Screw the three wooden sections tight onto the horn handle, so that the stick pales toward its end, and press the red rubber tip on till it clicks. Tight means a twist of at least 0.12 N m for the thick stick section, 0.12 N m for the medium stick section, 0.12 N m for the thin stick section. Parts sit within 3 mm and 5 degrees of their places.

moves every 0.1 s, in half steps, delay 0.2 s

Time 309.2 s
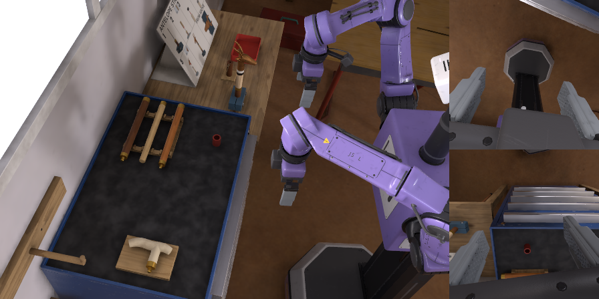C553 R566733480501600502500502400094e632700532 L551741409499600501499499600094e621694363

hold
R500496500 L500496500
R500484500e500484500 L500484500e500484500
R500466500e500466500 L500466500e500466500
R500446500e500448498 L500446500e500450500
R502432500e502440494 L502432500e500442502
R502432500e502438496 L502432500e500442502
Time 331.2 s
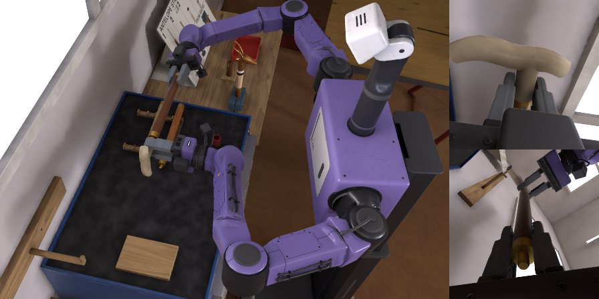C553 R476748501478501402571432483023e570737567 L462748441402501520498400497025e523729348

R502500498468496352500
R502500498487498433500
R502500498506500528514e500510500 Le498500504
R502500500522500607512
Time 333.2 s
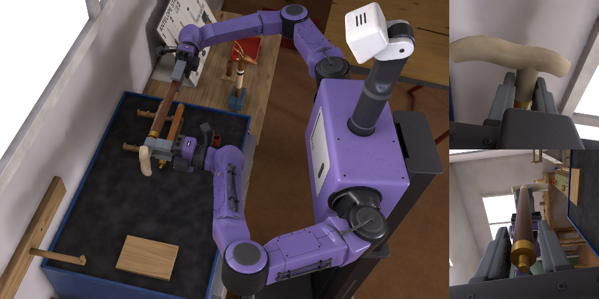C553 R479753500479497402458591506035e570741567 L462748441402501519498400497025e523729348

R500500498533502664500
R502498498533502664500e504512500
R502500498533502666500
R502500500533502664500
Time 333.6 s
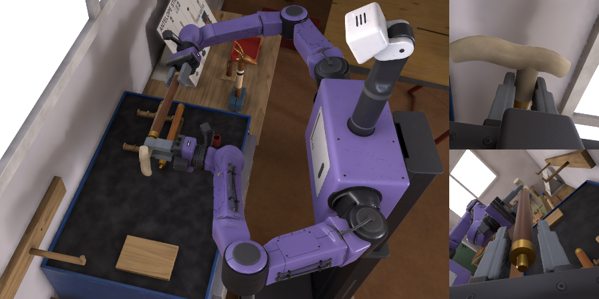C553 R477753500480497402408535517035e570742567 L462748441402501519498400497025e523729348

R500500502532502656481
R500500502525502616500
hold
R502500500506500530500
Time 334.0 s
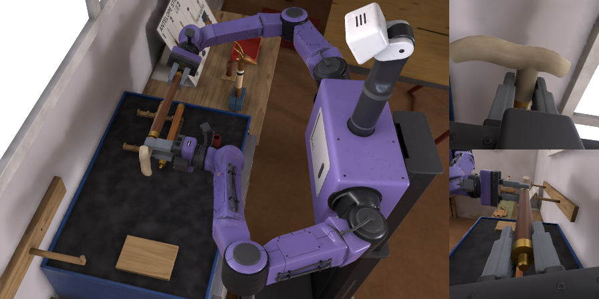C553 R475752501481499402416449517023e571744567 L462748441402501519498400497025e523729348

R502498500500500502500
R502500500490498455500
R502498500481498405500
R502498500473498366500
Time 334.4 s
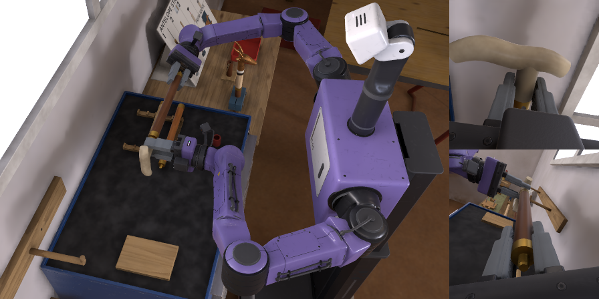C553 R475752501481499402417447517023e571744567 L462748441402501520498400497025e523729348

R502498500468498346500
R502500500467498338500
R502500500467498336500
R500500500467498336500
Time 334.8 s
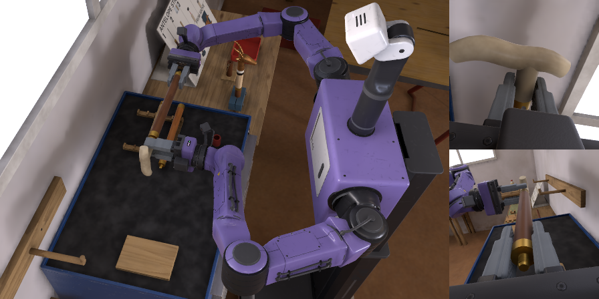C553 R476753500480497402404520519023e571742567 L462748441402501519498400497025e523729348

R500500500467498336500e500496500
R500500500467498336500
R502500500467498336500
R502500500467498336504
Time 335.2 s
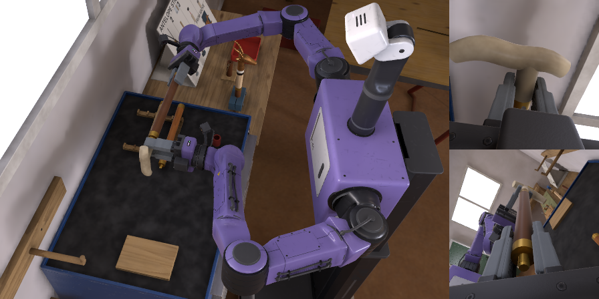C553 R479753500478497402455589507023e571741567 L462748441402501519498400497025e523729348

R502500500467498336500
R502500500467498336500
R502500500467496336500
R500500500467496336500
